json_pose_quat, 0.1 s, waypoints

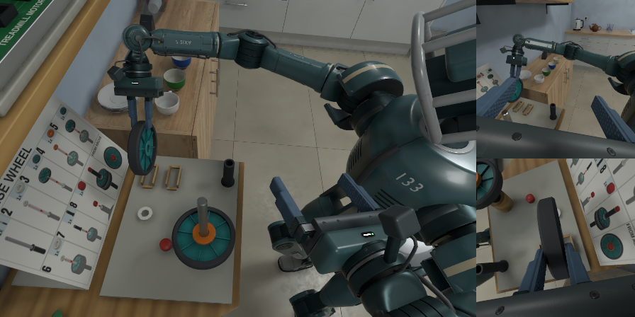R 603 -320 1033, 13 54 -83, 94 -33 -7, 28. L 341 71 1266, 6 -97 -22, -97 -1 -24, 110. Base. Camera 527 253 1625, -20 -56 -80, -97 24 7
{"right": {"position": [0.603, -0.320, 1.033], "rotation": [0.192, -0.787, -0.545, -0.214], "gripper": 0.028}, "left": {"position": [0.341, 0.071, 1.266], "rotation": [0.369, 0.500, -0.599, 0.504], "gripper": 0.110}, "base": [0.000, 0.000, 0.000]}

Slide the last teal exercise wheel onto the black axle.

{"right": {"position": [0.597, -0.307, 1.067], "rotation": [0.256, -0.804, -0.494, -0.211], "gripper": 0.000}}
